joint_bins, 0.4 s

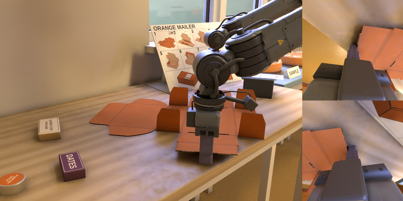R joints -10 5 -3 77 -12 -67 19, 333 -255 794, 0 0 -100, -7 -100 0, 0. L joints -3 0 10 71 -2 -68 -12, 370 307 796, 0 0 -100, -7 -100 0, 0. Torso joints 748. Base. Camera 404 945 1133, 14 -94 -30, -99 -14 0

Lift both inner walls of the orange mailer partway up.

115 123 122 178 129 90 134 1 110 124 112 183 136 91 136 0 128 128 128 128
